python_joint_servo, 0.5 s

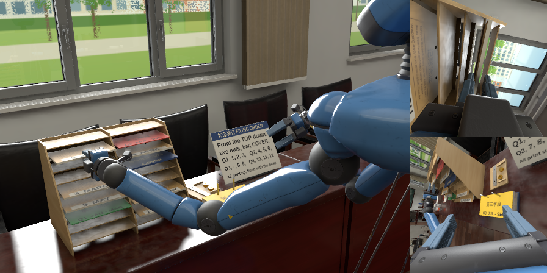R joints 4 32 121 50 -105 -150, 589 -87 1031, 49 70 -51, 25 -68 -69, 94. L joints 34 51 62 58 -38 38, 812 564 1051, 100 4 0, 0 0 100, 20. Torso joints 501. Base. Camera -483 953 1509, 79 -53 -30, -57 -82 -3
right.servo_j([0.071, 0.566, 2.114, 0.870, -1.837, -2.614])
right.gripper.move(0.094)
left.servo_j([0.588, 0.887, 1.077, 1.012, -0.662, 0.671])
left.gripper.move(0.020)
torso.move(0.501)
base.move(0.000, 0.000, 0.000)

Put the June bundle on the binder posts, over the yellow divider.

left.servo_j([0.575, 0.929, 0.998, 1.022, -0.630, 0.642])
left.gripper.move(0.000)
